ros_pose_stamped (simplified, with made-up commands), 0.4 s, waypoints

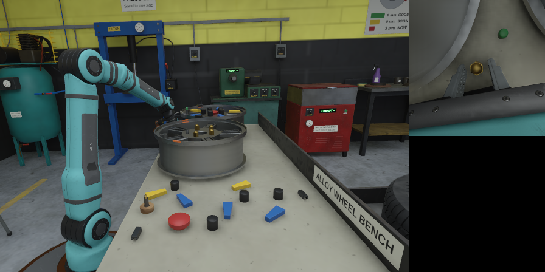R 699 2 19, 16 -31 -94, -89 -45 0, 40. Base. Camera -382 -809 435, 82 49 -28, 51 -86 -3
pose: {position: {x: 0.6988, y: 0.0020, z: 0.0188}, orientation: {x: 0.839, y: -0.514, z: 0.150, w: 0.092}}
gripper: {position: 0.0396}
base: {forward: 0.0000, left: 0.0000, turn_left: 0.000}

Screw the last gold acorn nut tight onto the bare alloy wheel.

pose: {position: {x: 0.6990, y: 0.0021, z: 0.0184}, orientation: {x: 0.839, y: -0.514, z: 0.150, w: 0.091}}
gripper: {position: 0.0000}
